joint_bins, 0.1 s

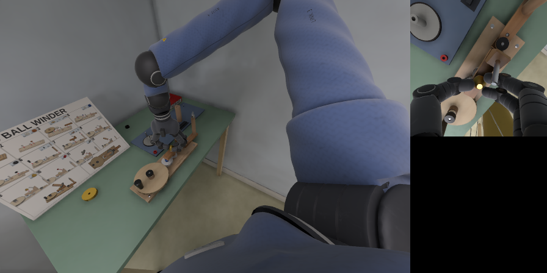R joints 122 29 -118 129 -63 14 -56, 572 -87 86, -1 1 -100, -45 -89 0, 15, tips 0 -19 158, 15 19 160, -15 17 160. Torso joints 588. Base. Camera 128 -42 577, 63 -32 -70, -45 -89 0

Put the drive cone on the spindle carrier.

126 129 130 128 126 127 163 0 128 128 128 128 128 128 128 128 128 128 128 128 128
